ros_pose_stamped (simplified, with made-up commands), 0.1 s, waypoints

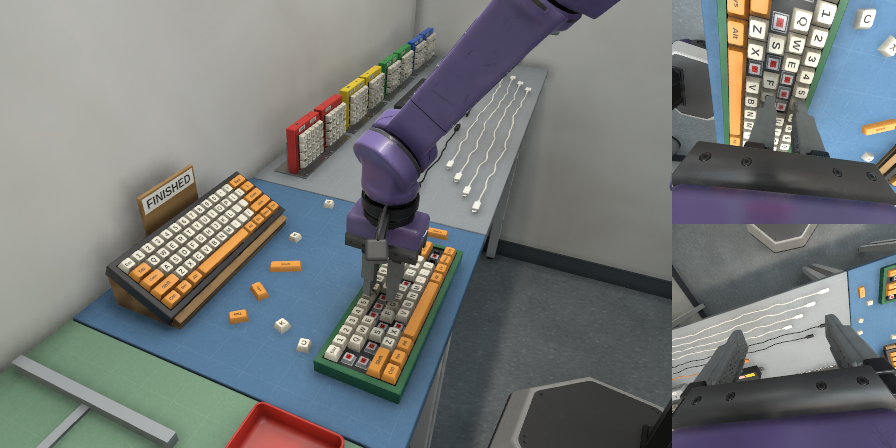R 355 -58 1145, 0 0 -100, 0 100 0, 94. L 419 416 873, 4 -3 -100, 99 15 3, 22. Camera 195 877 1320, 45 -69 -56, -84 -54 0
right_pose: {position: {x: 0.3547, y: -0.0576, z: 1.1449}, orientation: {x: 0.000, y: -1.000, z: 0.000, w: 0.001}}
right_gripper: {position: 0.0940}
left_pose: {position: {x: 0.4192, y: 0.4163, z: 0.8730}, orientation: {x: 0.653, y: 0.757, z: 0.002, w: 0.024}}
left_gripper: {position: 0.0222}

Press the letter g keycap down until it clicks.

right_pose: {position: {x: 0.3534, y: -0.0582, z: 1.1456}, orientation: {x: 0.002, y: -1.000, z: -0.001, w: 0.000}}
left_pose: {position: {x: 0.4750, y: 0.4331, z: 0.8960}, orientation: {x: 0.534, y: 0.845, z: -0.008, w: 0.041}}
